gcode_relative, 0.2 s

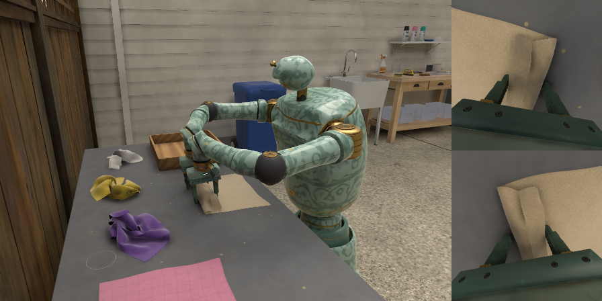R 553 -67 16, -7 1 -100, -100 0 7, 65. L 551 54 16, -7 0 -100, 100 -1 -7, 65. Base. Camera 821 1053 563, -31 -89 -33, -94 33 0

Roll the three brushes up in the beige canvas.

T1 G91 G1 X1.8 Y-0.3 Z0.5 A-0.2 B0.1 C0.1 S63.5
T2 G91 G1 X1.2 Y-0.4 Z-0.1 A0.0 B0.0 C0.2 S63.2
